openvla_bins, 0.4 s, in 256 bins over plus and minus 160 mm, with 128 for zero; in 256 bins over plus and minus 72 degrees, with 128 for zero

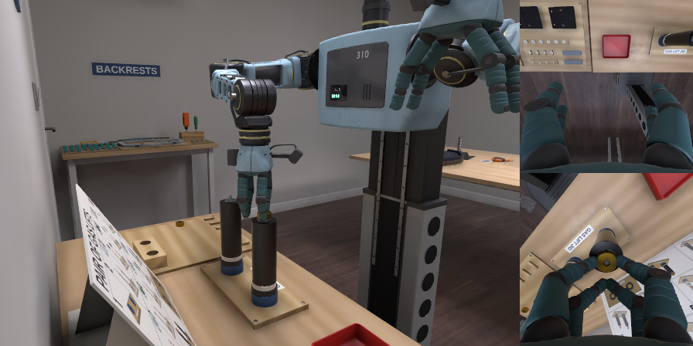R -9 75 685, 1 98 20, -16 20 -97, 19, tips 18 -17 129, 19 18 131, -19 5 130, -19 -4 130. L 242 -92 438, 1 98 21, -51 -18 84, 112, tips 19 66 131, 19 -66 131, -19 -66 131, -19 66 131. Base. Camera 416, 0 -98 -21

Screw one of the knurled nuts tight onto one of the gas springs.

138 127 135 129 216 147 10 128 128 128 128 128 128 128 128 128 128 128 128 128 128 128 128 128 128 255 128 128 128 128 128 128 128 128 128 128 128 128 128 128 128
